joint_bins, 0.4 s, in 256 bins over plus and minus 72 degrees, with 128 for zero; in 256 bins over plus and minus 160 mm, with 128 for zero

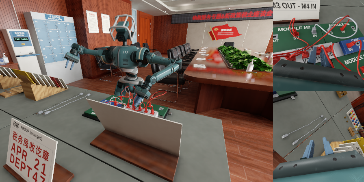R joints 128 78 -111 124 -98 67 -20, 468 -309 267, 63 11 -77, 74 -40 54, 30. L joints 52 83 -68 110 -105 31 6, 504 360 84, 66 -29 -69, -40 -92 -1, 15. Torso joints 355. Base. Camera 1198 734 512, -82 -42 -38, -46 89 -1

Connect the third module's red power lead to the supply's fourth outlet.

128 127 128 128 128 128 128 69 126 127 127 126 127 126 128 0 128 128 128 128
